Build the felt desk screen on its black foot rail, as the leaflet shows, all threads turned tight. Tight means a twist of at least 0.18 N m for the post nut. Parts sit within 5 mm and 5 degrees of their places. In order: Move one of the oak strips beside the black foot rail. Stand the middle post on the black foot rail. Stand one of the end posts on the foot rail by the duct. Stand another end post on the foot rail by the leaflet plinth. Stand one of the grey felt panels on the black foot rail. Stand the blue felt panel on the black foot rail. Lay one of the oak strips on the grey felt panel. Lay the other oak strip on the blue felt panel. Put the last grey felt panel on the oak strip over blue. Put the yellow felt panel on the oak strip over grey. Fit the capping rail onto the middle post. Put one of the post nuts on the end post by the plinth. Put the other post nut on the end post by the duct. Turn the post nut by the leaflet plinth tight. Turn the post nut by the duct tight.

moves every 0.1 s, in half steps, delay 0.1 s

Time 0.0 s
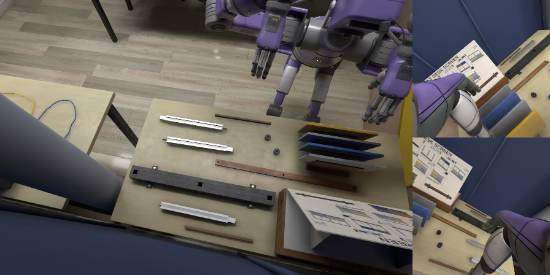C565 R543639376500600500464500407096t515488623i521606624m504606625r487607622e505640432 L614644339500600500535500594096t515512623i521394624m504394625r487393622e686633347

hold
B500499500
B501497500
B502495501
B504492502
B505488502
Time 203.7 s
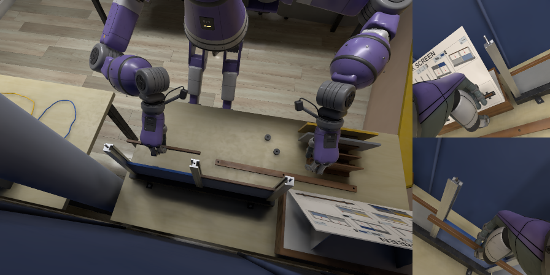C565 R458665317500600500479500402004t515537624i524557625m506557625r490542556e409645387 L574671304500600500499500600019t515470624i524436626m506436625r490460566e615605390

R490398473t501512496i499494498m500495498r500501499
R489408467
R488426459t501511496
R488456459
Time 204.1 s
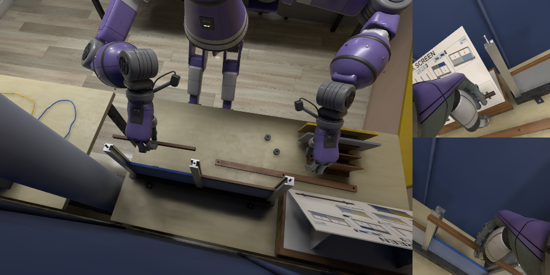C565 R456644311500600500479500402005t515537624i524557625m506557625r489543556e411633378 L574671304500600500499500600019t515470624i524436626m506436625r490460566e614605390

R489490467
R493514479498498500500
R497518490
hold
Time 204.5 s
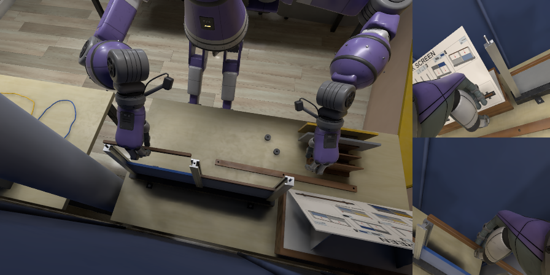C565 R454640304500600500480500402005t515537624i524557625m506557625r490543555e413629375 L574671304500600500499500600019t515470624i524436626m506436625r490460566e614605390

hold
hold
Rt501512496r500497502
hold
Rr500497502
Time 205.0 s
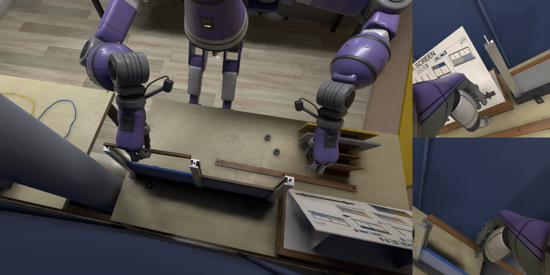C565 R454640304500600500480500402005t515537624i524557625m506557625r490542556e413630375 L574671304500600500499500600019t515470624i524436626m506436625r490460566e614605390

Rr501497502
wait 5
R500512500498504502500
R502524500499506504500
R502530500
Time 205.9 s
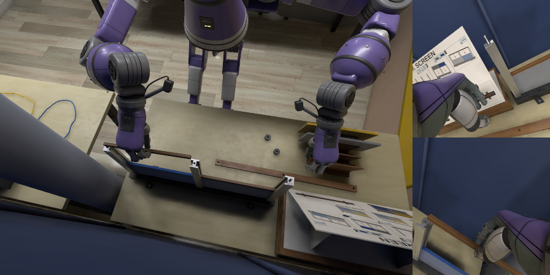C565 R453641304499600499479499402005t515537624i524557625m506557625r491538559e413630376 L574671304500600500499500600019t515470624i524436626m506436625r490460566e614605390

R502526498
R500524500
R500522500
R500522500
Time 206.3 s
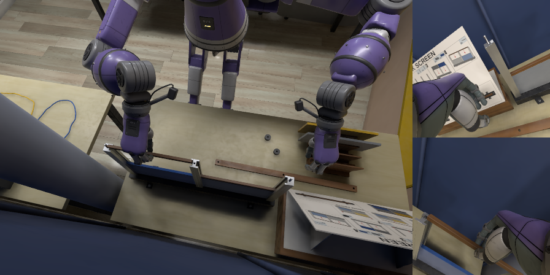C565 R454647303498600499478499403005t515537624i524557625m506557625r491538559e413633377 L574671304500600500499500600019t515470624i524436626m506436625r490460566e614605390

R500520500
R498512500
hold
R500500500
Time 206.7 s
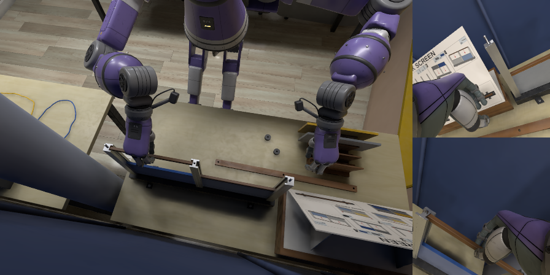C565 R454651303498600499478498403005t515537624i524557625m506557625r491538559e413635378 L574671304500600500499500600019t515470624i524436626m506436625r490460566e614605390

hold
R500504500
R500526500
R500554500e494520515
R500578500e493530521
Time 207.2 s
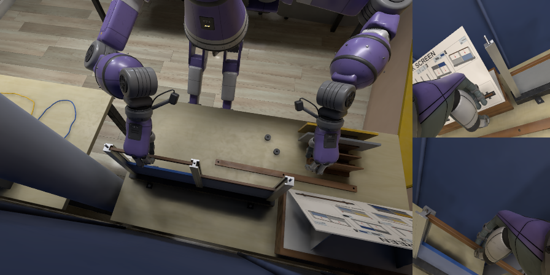C565 R454653303498600499478499403005t515537624i524557625m506557625r491538559e413636379 L574671304500600500499500600019t515470624i524436626m506436625r490460566e614605390

R500592500
R500596500
R500586500
R500564500
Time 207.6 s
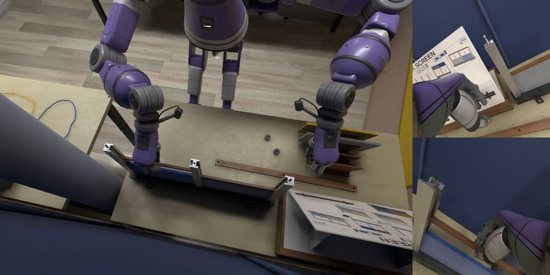C565 R454671303498600499478499403005t515537624i524557625m506557625r491538559e413644384 L574671304500600500499500600019t515470624i524436626m506436625r490460566e615605390

R500542500
R500522500
hold
hold
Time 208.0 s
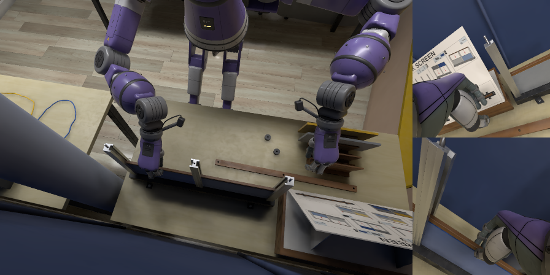C565 R454681303498600499478499403005t515537624i524557625m506557625r491538559e414648386 L574671304500600500499500600019t515470624i524436626m506436625r490460566e615605390

Rt501509497i499495498m500496498 L519504509502504500500
R500498500t500503499i500498499m500499499 L542506522504506499500
Rt500499500i500501500m500501500 L566508535504508499500
Rt500499500i500502500m500501500 L577510542506510501500
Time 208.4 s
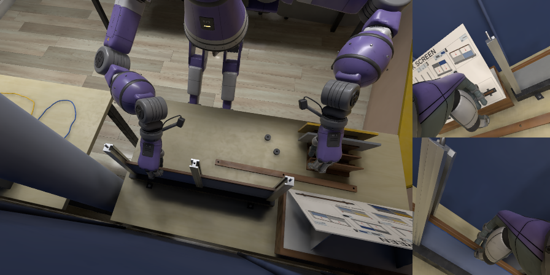C565 R454681303498600499478499403005t515537624i524557625m507557625r491538559e414648386 L578671306501600501501499600019t515470624i524436626m506436625r490460566e616604393

R500498500t500498500i500502500m500502500 L583514547506512501500
R500494500t500498500i500503500m500503500 L586514549506512499500e512482555
R500478500t500495500i500505500m500505500r500500501 L586514551506512499500e509490553
R498462502t500495500r500501504 L586514551506512499500e506492546
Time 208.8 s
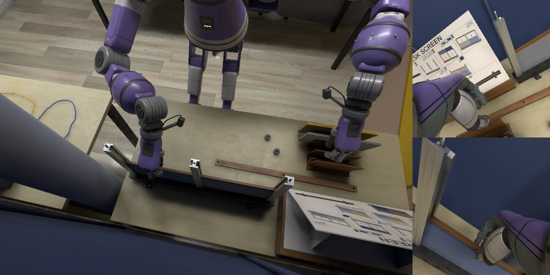C565 R454681303498600499478499403010t515535624i524559625m507560625r491538559e413647386 L595674316501600505509495599019t515470624i524436626m506436625r490460566e619600405

R492458513500502498500 L577516544506510499500e503486536
R482470527500504498500r500501504 L566520539506510499500e501492522
R466488545500506498500i500501500r500501504 L544524528506508499500
R456504561500508500500e450506547 L525524517502506498500
